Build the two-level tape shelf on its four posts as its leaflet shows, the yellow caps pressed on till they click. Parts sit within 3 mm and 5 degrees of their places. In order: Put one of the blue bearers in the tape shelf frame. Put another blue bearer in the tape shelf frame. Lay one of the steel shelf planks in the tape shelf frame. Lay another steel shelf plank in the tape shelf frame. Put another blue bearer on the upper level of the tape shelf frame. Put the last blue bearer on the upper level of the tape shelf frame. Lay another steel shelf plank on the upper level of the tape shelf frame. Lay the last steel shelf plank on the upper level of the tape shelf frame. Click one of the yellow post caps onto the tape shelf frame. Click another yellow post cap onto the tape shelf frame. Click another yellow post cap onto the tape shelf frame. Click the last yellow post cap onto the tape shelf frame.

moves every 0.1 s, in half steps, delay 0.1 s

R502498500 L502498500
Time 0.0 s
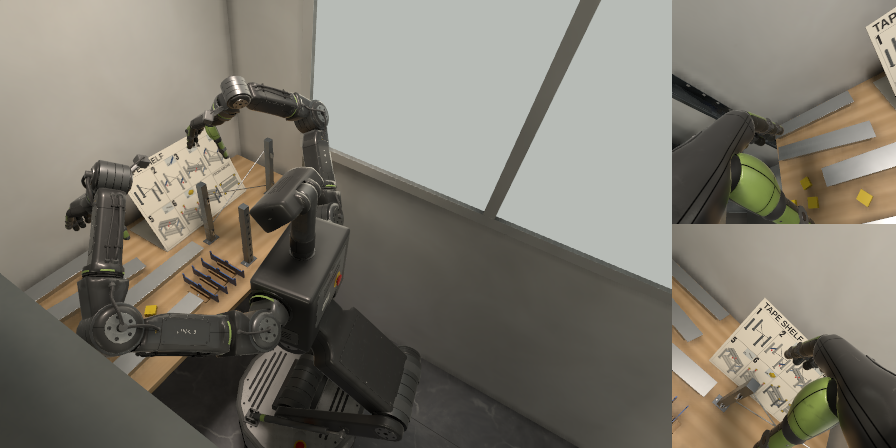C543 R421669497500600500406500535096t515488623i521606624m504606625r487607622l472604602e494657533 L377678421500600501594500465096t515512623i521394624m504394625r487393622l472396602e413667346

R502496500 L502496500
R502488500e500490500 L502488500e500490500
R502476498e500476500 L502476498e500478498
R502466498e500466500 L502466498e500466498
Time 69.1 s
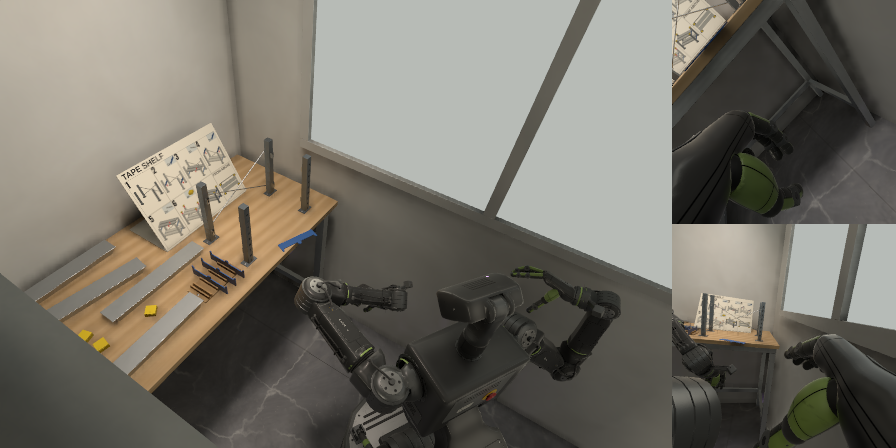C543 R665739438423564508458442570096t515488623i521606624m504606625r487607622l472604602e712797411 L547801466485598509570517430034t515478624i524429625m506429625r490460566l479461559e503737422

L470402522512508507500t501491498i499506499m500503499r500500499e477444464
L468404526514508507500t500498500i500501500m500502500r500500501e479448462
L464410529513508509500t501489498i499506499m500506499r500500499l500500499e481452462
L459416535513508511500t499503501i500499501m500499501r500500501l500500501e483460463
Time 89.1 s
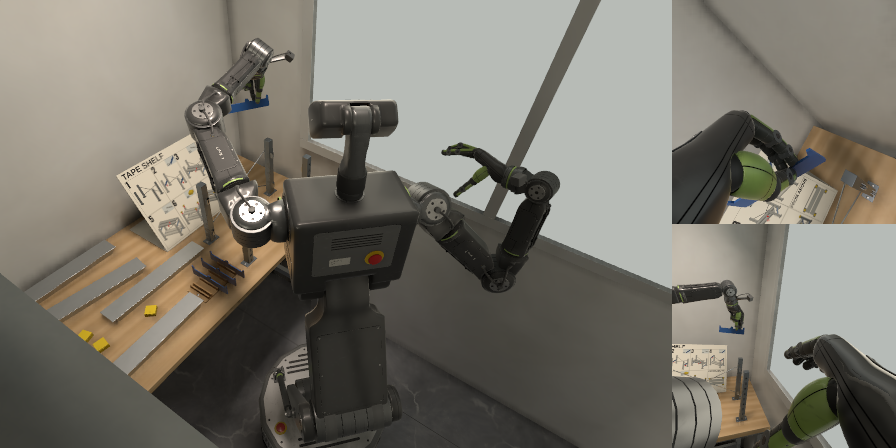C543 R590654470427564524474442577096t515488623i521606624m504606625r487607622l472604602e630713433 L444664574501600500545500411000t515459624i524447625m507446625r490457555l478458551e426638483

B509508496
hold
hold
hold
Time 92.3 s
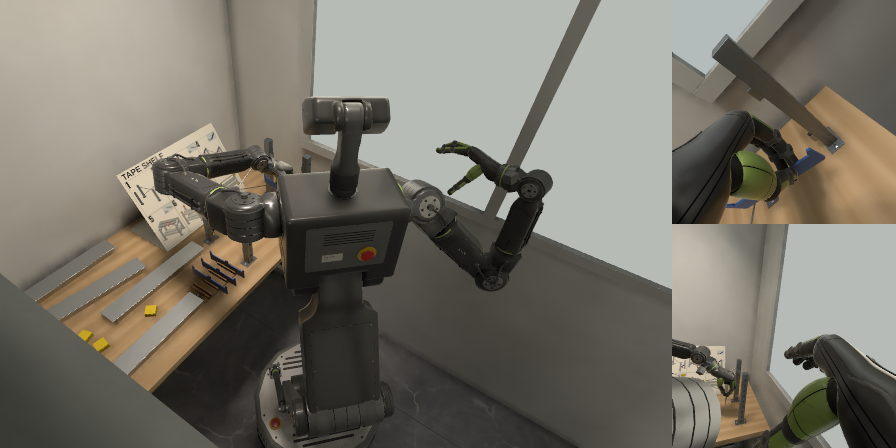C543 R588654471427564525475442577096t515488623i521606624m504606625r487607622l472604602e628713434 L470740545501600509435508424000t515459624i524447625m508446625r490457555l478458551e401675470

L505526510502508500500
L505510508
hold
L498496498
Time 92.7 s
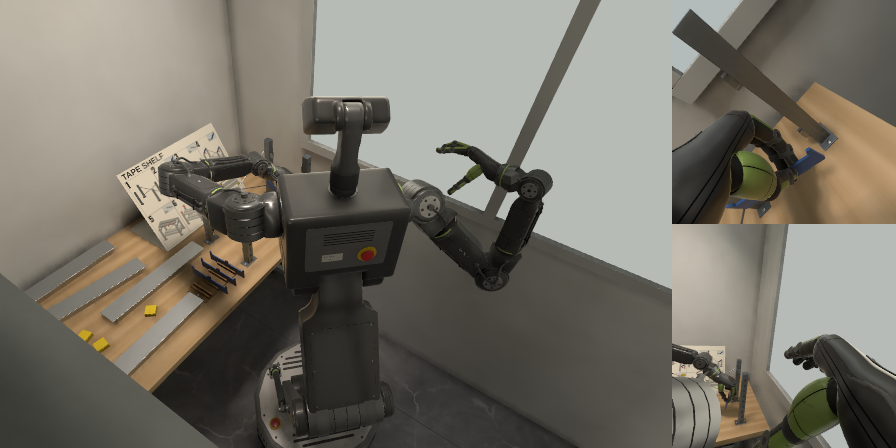C543 R588654471427564525475442577096t515488623i521606624m504606625r487607622l472604602e628713433 L471745547502600509431508428000t515459624i524447625m508446624r490457555l478458551e403679472

hold
Lt502483493i498507497m498510494
hold
hold
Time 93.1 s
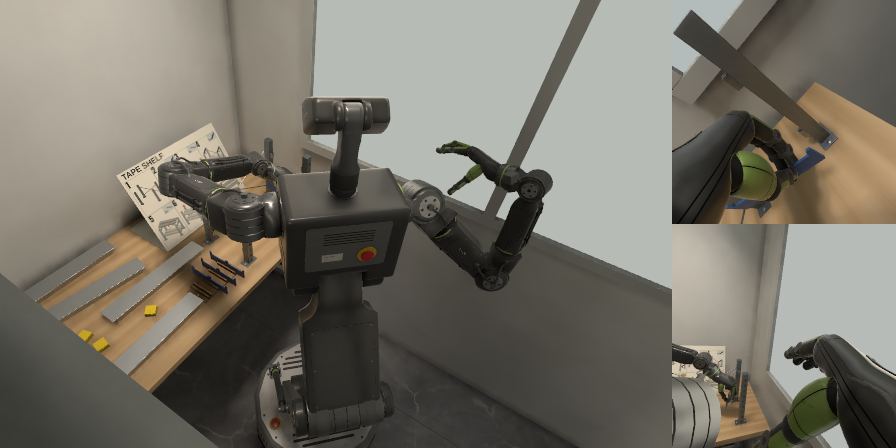C543 R588654471427564525475442577096t515488623i521606624m504606625r487607622l472604602e628713433 L471745547502600510431508428000t516459624i524446625m507446624r490457555l478458551e403679472

L500496498
hold
hold
hold
L505498508500502502500
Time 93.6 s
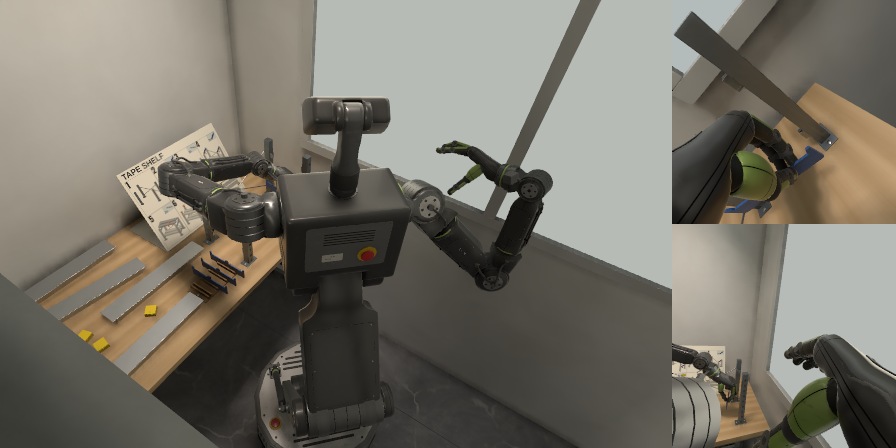C543 R588654471427564525475442577096t515488623i521606624m504606625r487607622l472604602e628713433 L471745547502600510431508428000t516459624i523446625m507446624r490457555l478458551e403679472

L510498523
L517500537502502502500e530496532
L523500546502500504500
L521498540502490502500
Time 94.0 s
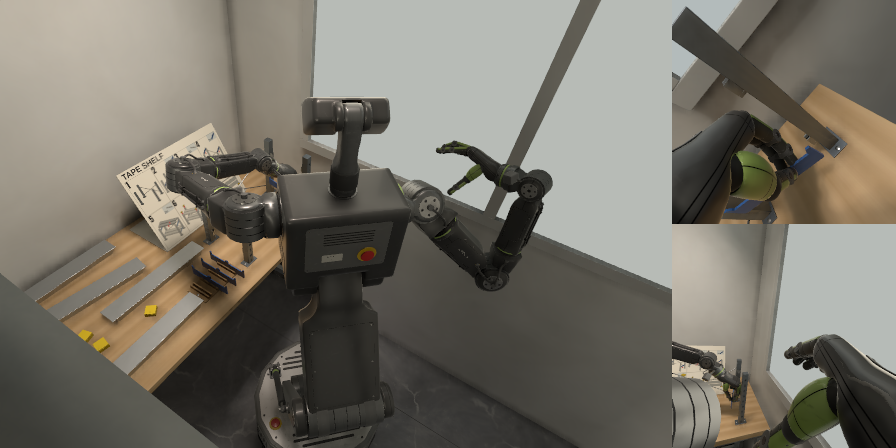C543 R588655471427564525475442577096t515488623i521606624m504606625r487607622l472604602e628713434 L474746553500600510430507429000t516459624i523446625m507446624r490457555l478458551e407679476

L516496527502478500500
L511498517500472500500
L507498513502472500500
L503498508502478500500
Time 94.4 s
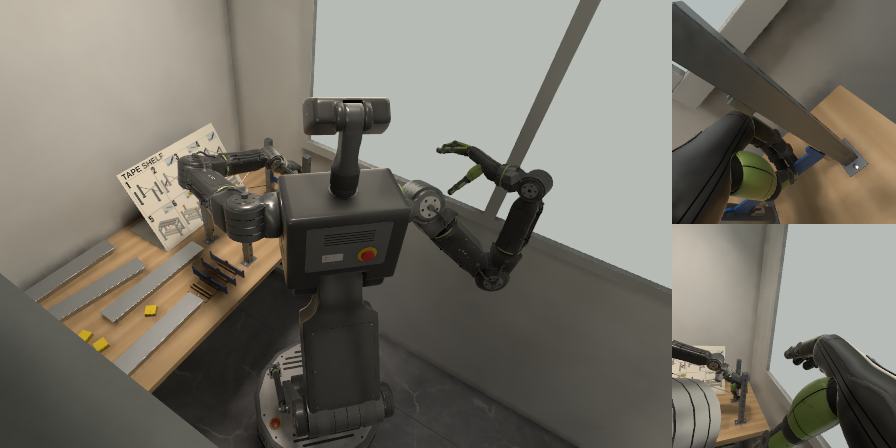C543 R588654471427564525475442577096t515488623i521606624m504606625r487607622l472604602e628713434 L478746559498600509442506419000t516459624i523446625m507446624r490457555l478458551e413679481

L502498506502488500500
L500498502502494502500
hold
L496498498500500500500
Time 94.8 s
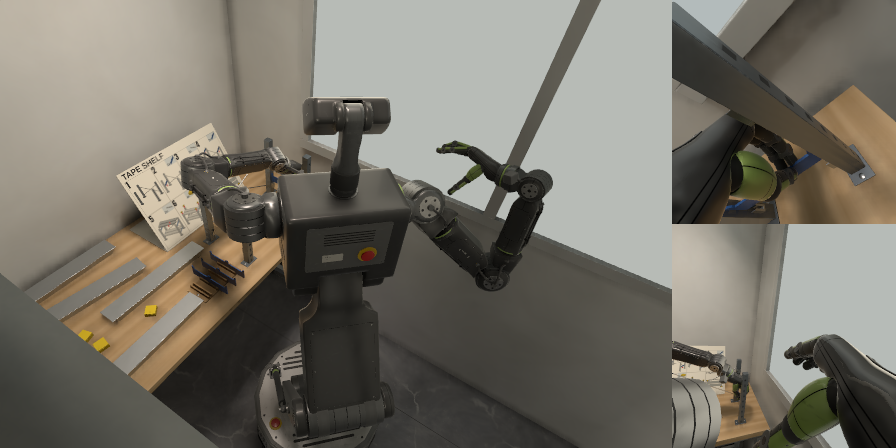C543 R588654471427564525475442577096t515488623i521606624m504606625r487607622l472604602e628713434 L478746560497599510449507414000t516459624i523446625m507446624r490457555l478458551e415681482

hold
hold
hold
L496502500498498500500
L498508500496498500500
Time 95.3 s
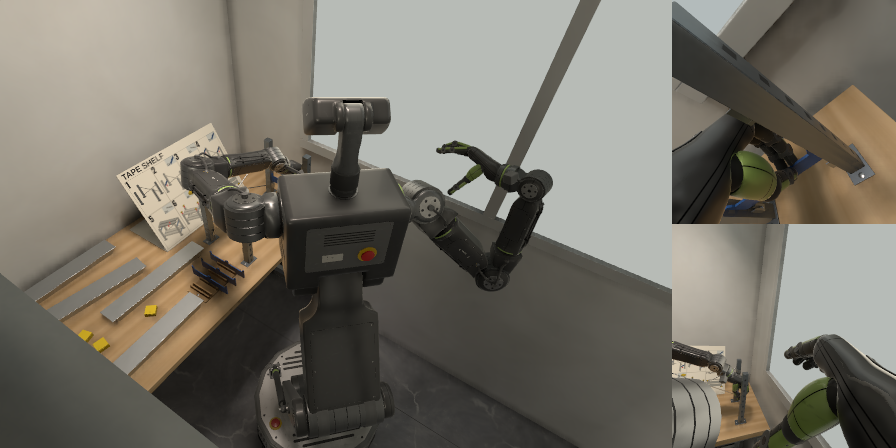C543 R588654471427564525475442577096t515488623i521606624m504606625r487607622l472604602e628713434 L478746560497599510449507414000t516459624i523446625m507446624r490457555l478458551e415681482

L498510500
L496510500498498500500
L496510500
L496512500e504500502
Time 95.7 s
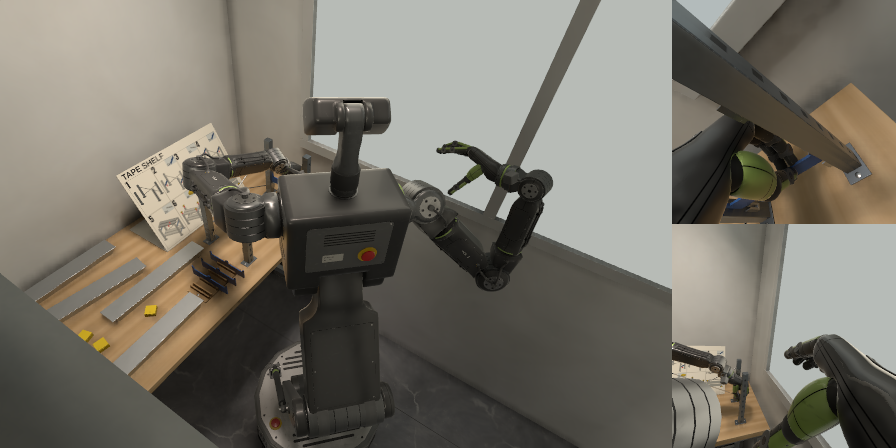C543 R589654471427564525475442577096t515488623i521606624m504606625r487607622l472604602e628713434 L478748560497600507450505413000t516459624i523446625m507446624r490457555l478458551e416682482

L496512500
L496510500
L496512500
L496514500
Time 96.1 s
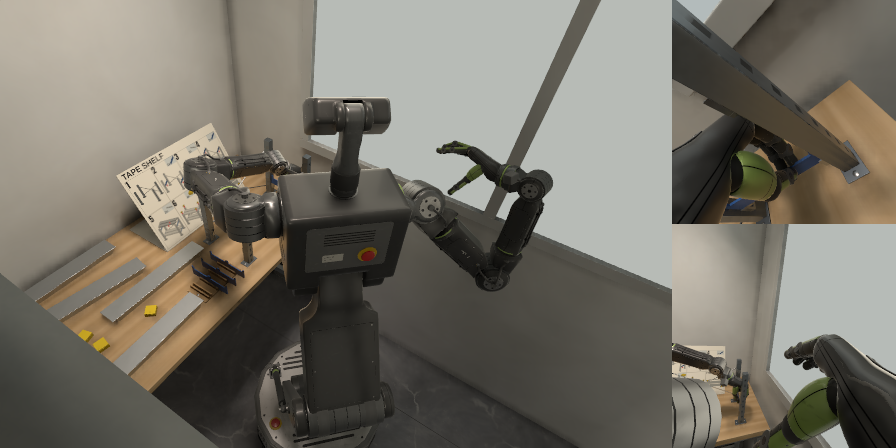C543 R588654471427564525475442577096t515488623i521606624m504606625r487607622l472604602e628713434 L478750560497600508450505413000t516459624i523446625m507446624r490457555l478458551e416682482

L496518500
L496498500500500500500
L496496500t501483494i499506498m498508496
hold
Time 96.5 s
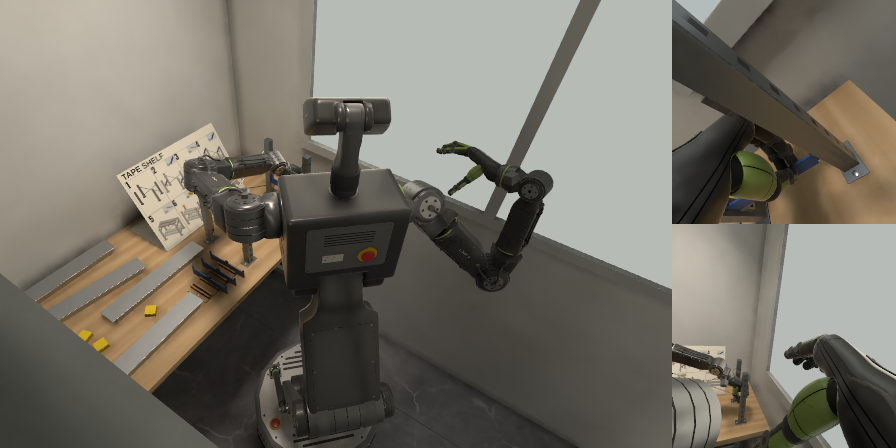C543 R589655471427564525475442577096t515488623i521606624m504606625r487607622l472604602e628713434 L478750560497600508450505413000t516459624i523446625m507446624r490457555l478458551e417683482

hold
hold
Lt500483493m500508497
L496496502
L496488502
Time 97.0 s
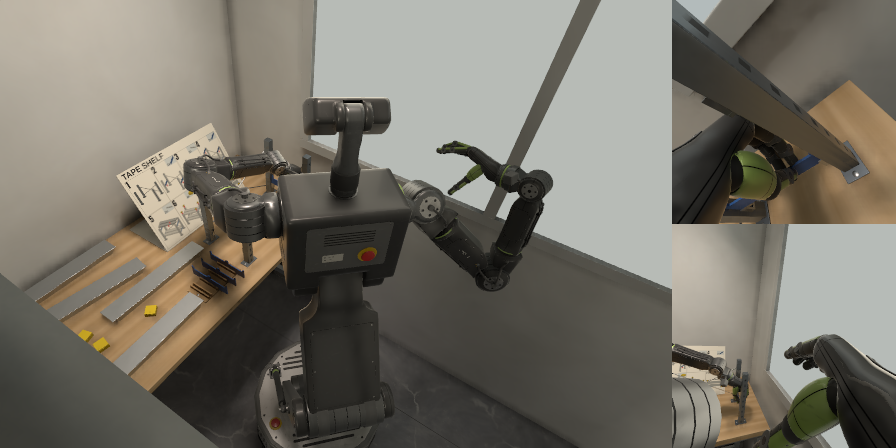C543 R588654471427564525475442577096t515488623i521606624m504606625r487607622l472604602e628713434 L479750560497600508450506413000t516459624i524446625m505446624r490457555l478458551e416683482

L496480502500500500500
L496474502
L498472502i498508497m500510495
Lt502486494i498508497m500505497
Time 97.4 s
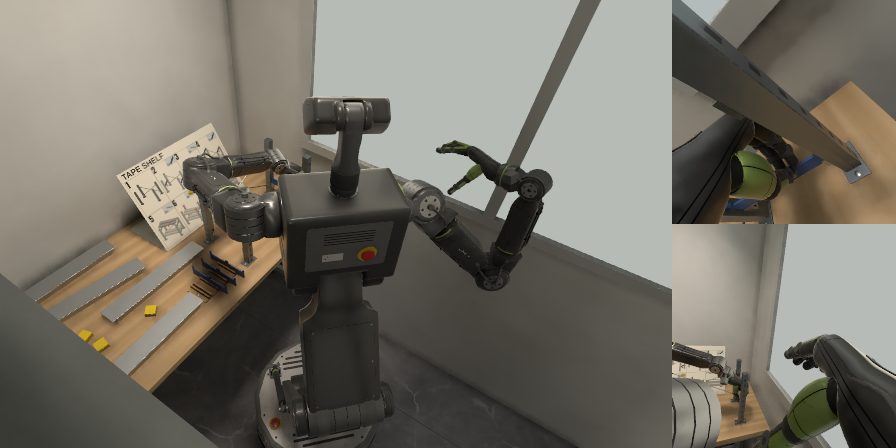C543 R588654471427564525475442577096t515488623i521606624m504606625r487607622l472604602e628713434 L478747561497600508450505413000t515454623i524447624m505449624r490457555l478458551e416681482

hold
Lm500505497
hold
hold
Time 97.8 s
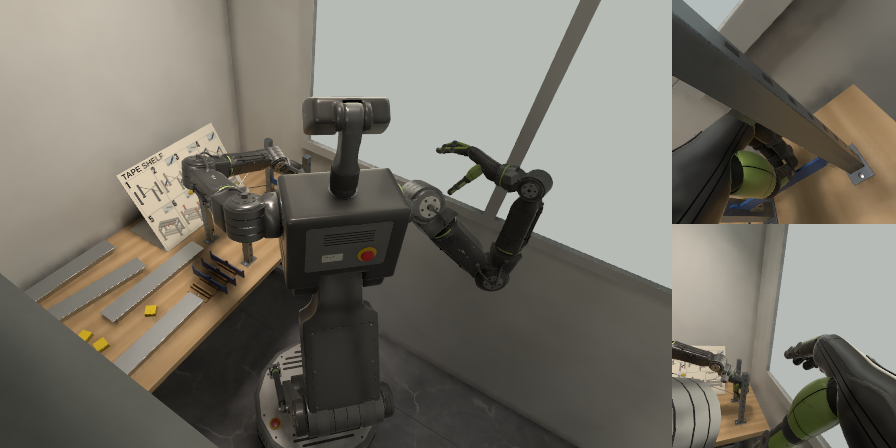C543 R588655471427564525475442577096t515488623i521606624m504606625r487607622l472604602e628713434 L478746560497600508450505413000t515454622i523448625m505449623r490457555l478458551e416680482

hold
L498500496t501493497i499505498m500502499r500499499l500499499
Lt500501501i500501500m501498501r500499498
Lt500502500i500500501m500498501r500501501l501500501
Lr500502503l501501503
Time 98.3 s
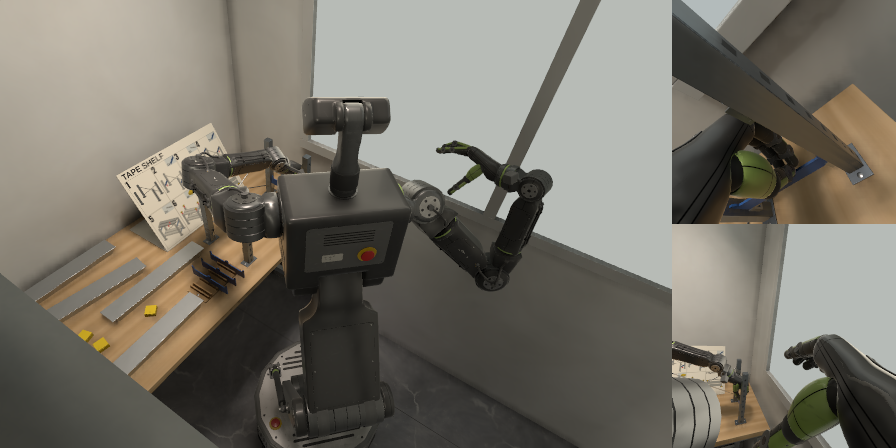C543 R588654471427564525475442577096t515488623i521606624m504606625r487607622l472604602e628713434 L478746560497600508450505413000t515456623i524447625m506447624r490456554l478458550e416681482

Lr500502504l501502504
Lt500499500i499502499m500501500r500501503l501501502
Lt500501500i500499499m501498500l501501502
Lt500507501i500494500m501494501r500500503l501501504
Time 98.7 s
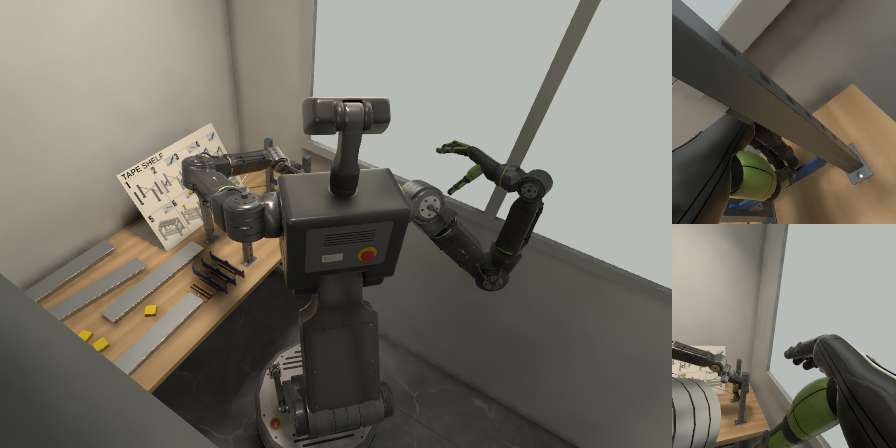C543 R588654471427564525475442577096t515488623i521606624m504606625r487607622l472604602e628713434 L478746560497600508450505413000t515457623i523447625m506447624r490458559l478459553e416681482

Lt500512501i501490500m500490501r500501504l500501503
Lt500512501i500491500
Lm500495500r500500502l500500502
Lr500500502
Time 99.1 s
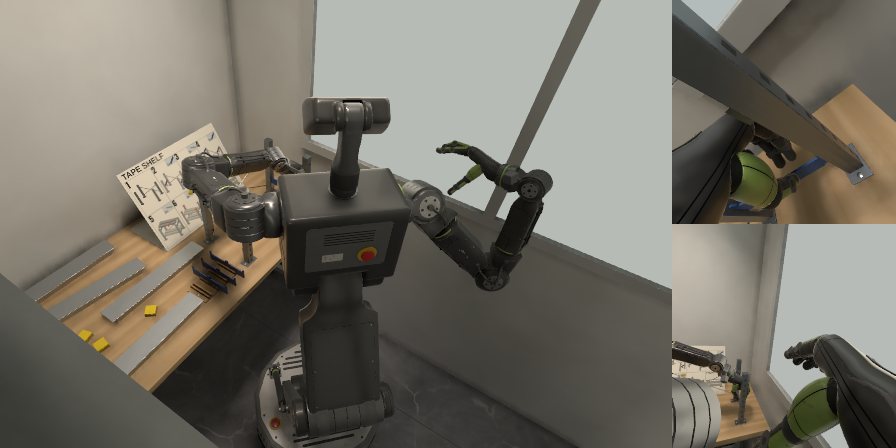C543 R588654471427564525475442577096t515488623i521606624m504606625r487607622l472604602e628713434 L478746560497600508450505413017t515469624i524437625m506437625r490459563l478461557e416681482

Lt500501500r500500502
Lr500500502l500500502
Lr500500502
hold
Lr500501501
Ll501500500
hold
L490498501
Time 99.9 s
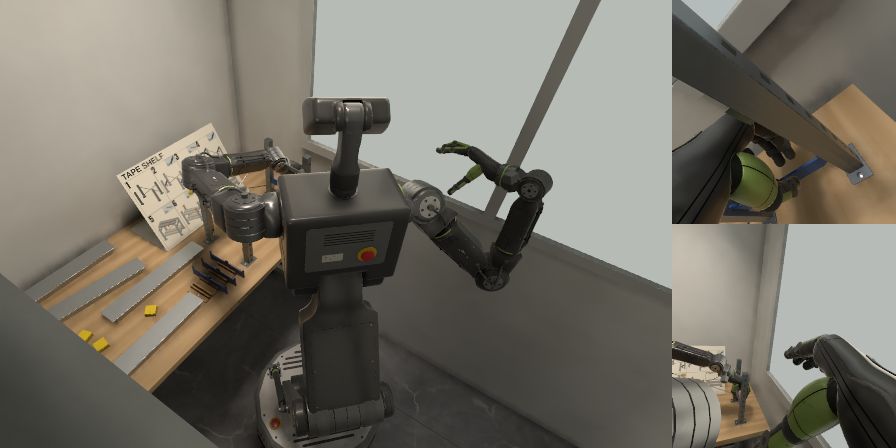C543 R588654471427564525475442577096t515488623i521606624m504606625r487607622l472604602e628713434 L478746560497600508450505413018t515470624i524437625m506437625r490460566l478461560e416681482

L479498506502500502500
L469498514504500504500
L463498517504500506500
L461498517504502506500
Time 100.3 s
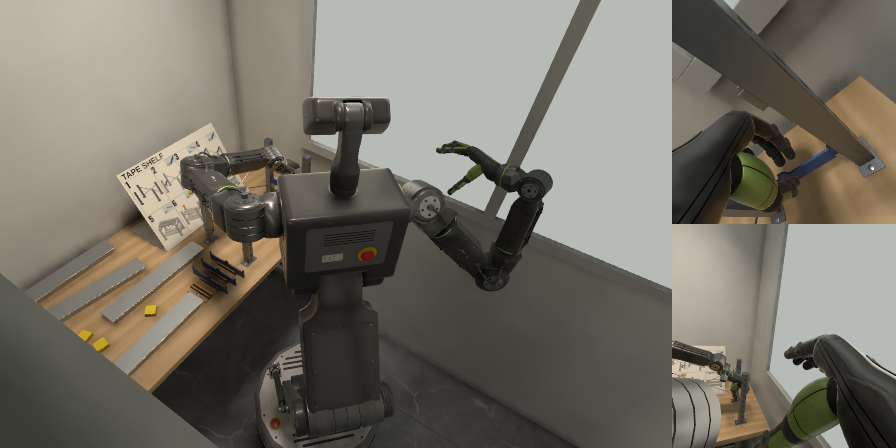C543 R588654471427564525475442577096t515488623i521606624m504606625r487607622l472604602e628713434 L473746563495599509450505414018t515470624i524437625m506437625r490460566l479461560e415680482

L465500515504502504500
L473506510504500502500
L484514505502500502500
L494516502
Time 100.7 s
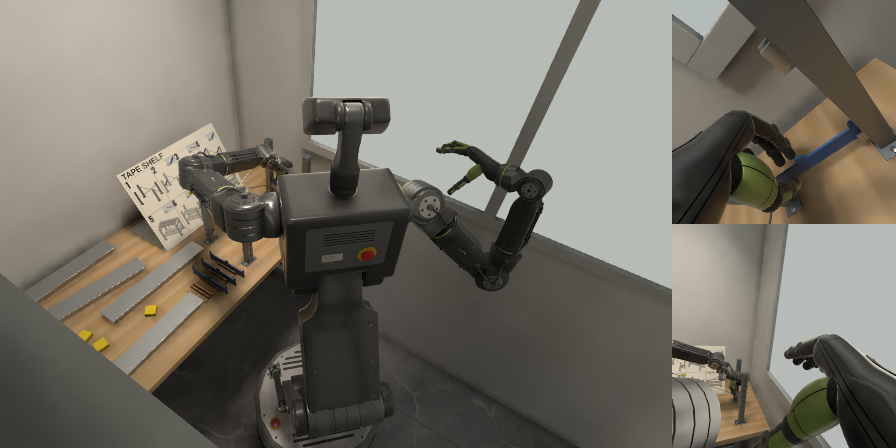C543 R588654471427564525475442577096t515488623i521606624m504606625r487607622l472604602e628713434 L466748566492599511449506414018t515470624i524437625m506437625r490460566l479461560e414680481

L500514498
hold
L498500498
hold
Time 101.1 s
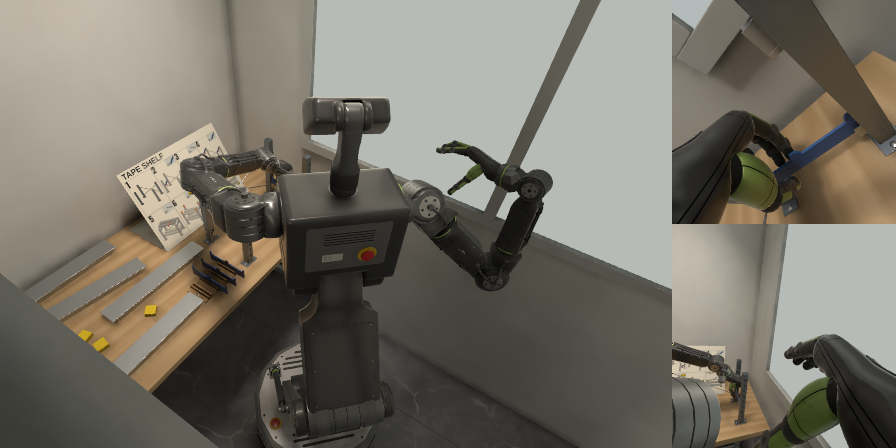C543 R588654471427564525475442577096t515488623i521606624m504606625r487607622l472604602e628713434 L466750566492599511449506414018t515470624i524437625m506437625r490460566l479461560e415682481

hold
Lt500496500i500504500m500505500
hold
Lt500496500i500504500m500505500
Lt500496500i500504500m500505500
Lt500496500i500504500m500501500
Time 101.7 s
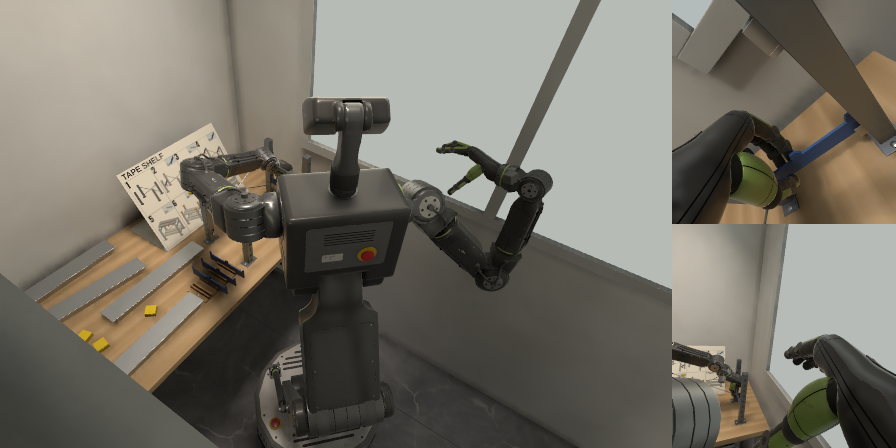C543 R588654471427564525475442577096t515488623i521606624m504606625r487607622l472604602e628713434 L466750566492599511449506414011t515466624i524440625m506441625r490460566l479461560e415682481

Lt500496500i500504500
Lt500496500i500499500m500499499
Lt500496500i500499500
Lt500496500
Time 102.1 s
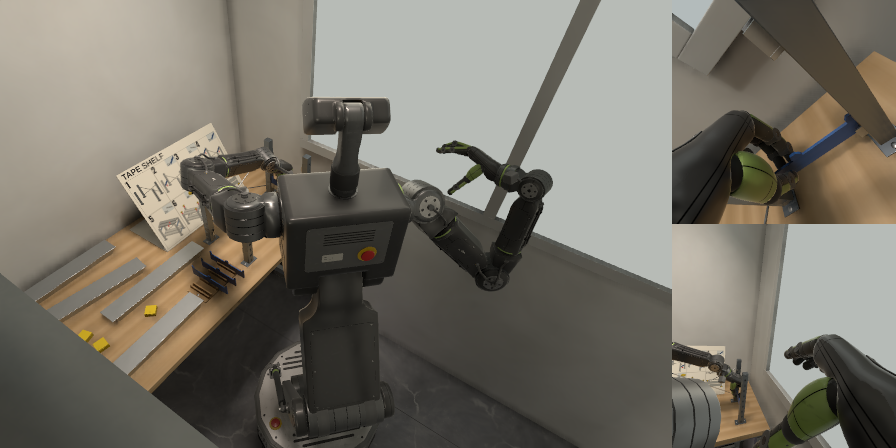C543 R588655471427564525475442577096t515488623i521606624m504606625r487607622l472604602e628713434 L467750566492599512449506414005t515462624i524442626m506442625r490460566l479461560e415681481

Lt500496500
Lt500498499i499503499m500502499r500500499
Lt500494497i499505498m500504498r500500497l500500498
Lt501490495i498508497m499507497
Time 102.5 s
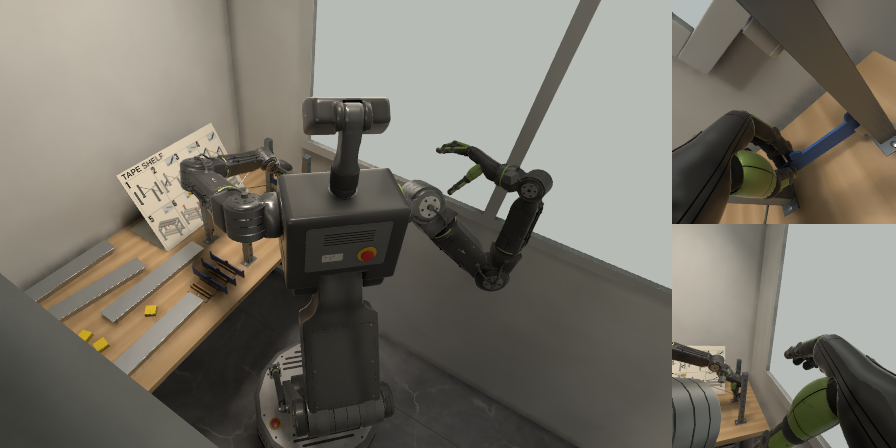C543 R588654471427564525475442577096t515488623i521606624m504606625r487607622l472604602e628713434 L466750566492599511449506414001t516458624i524442625m507441625r490460566l479461559e415682481

Lt501490496r500500497l501500497
Lr500500497
Li499506498m500505498r500500497l501499498
Lr500500497l500500498
Lr500500497l500500498
Ll500500498
Lr500499497l500499498
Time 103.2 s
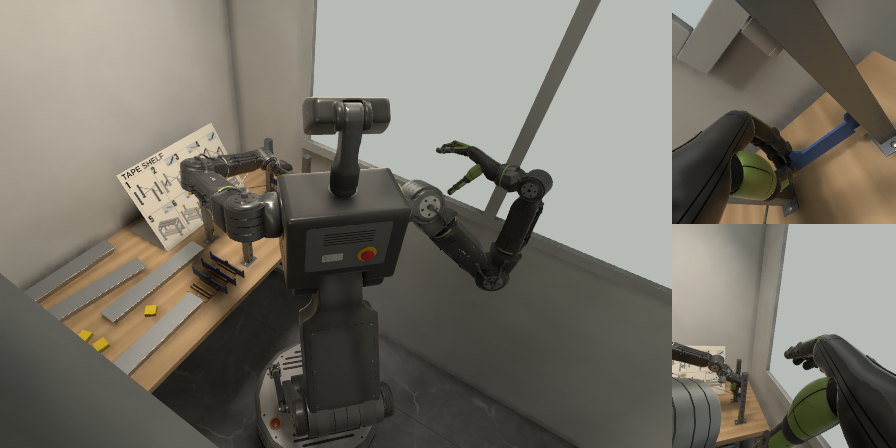C543 R588654471427564525475442577096t515488623i521606624m504606625r487607622l472604602e628713434 L467750566492599511449506414000t515456623i523443625m506443624r490460560l479460554e415682481

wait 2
L498500498r500499499l500499498
L498504498
L498508498
L498512498r499499499
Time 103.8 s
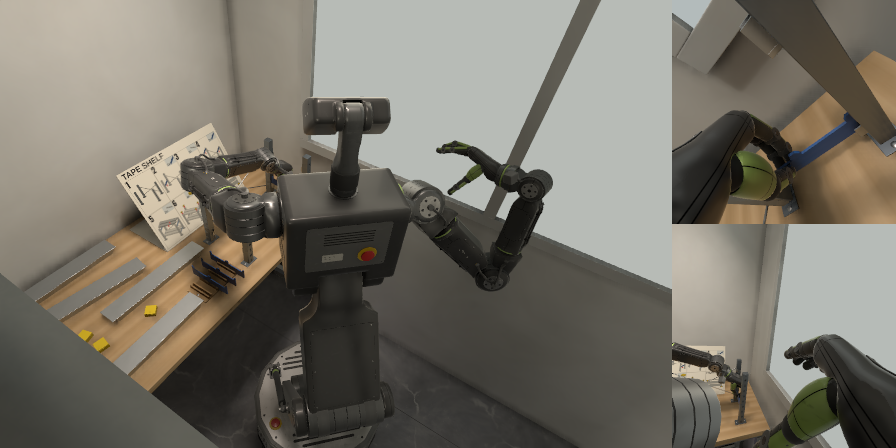C543 R588654471427564525475442577096t515488623i521606624m504606625r487607622l472604602e628713434 L467751566492599512449506414000t515457623i523443625m506443624r490459557l478458551e415682481

L498514498
L498512498
L498508498
L498506496
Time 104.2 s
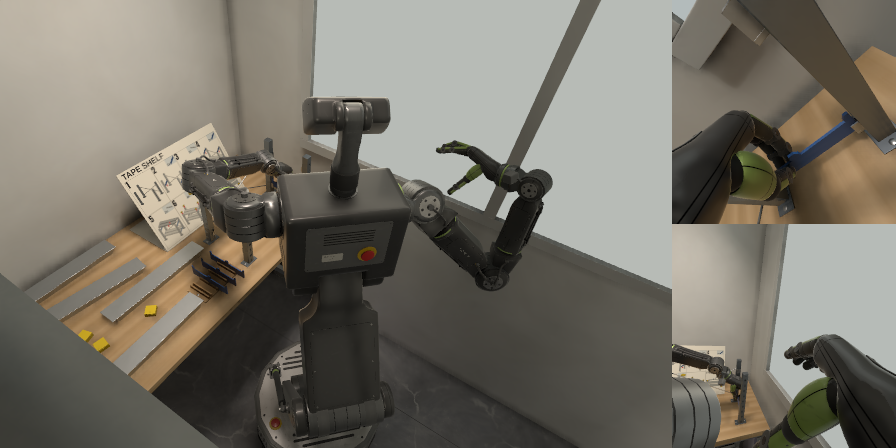C543 R588655471427564525475442577096t515488623i521606624m504606625r487607622l472604602e628713434 L466753566492599511449506414000t515457623i523443625m506443624r490458556l478458551e415683481

L498504496
hold
hold
L498500498500500500500t501495498i500503499m500503499r500499500e500494502
